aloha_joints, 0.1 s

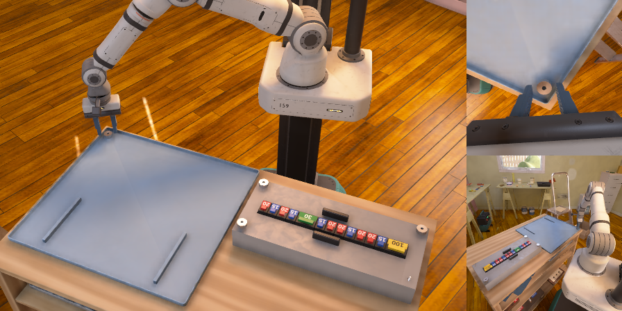R joints 70 58 80 0 42 -90, 279 -597 835, 0 0 -100, 35 -94 0, 38. Torso joints 556. Base. Camera 1563 72 2003, -72 -14 -68, -18 98 -2
[1.218, 1.011, 1.392, -0.005, 0.740, -1.577, 0.35, 0.556, 0.000, 0.000, 0.000]

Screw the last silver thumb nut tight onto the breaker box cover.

[1.221, 1.024, 1.389, 0.007, 0.729, -1.590, 0.00, 0.556, 0.000, 0.000, 0.000]
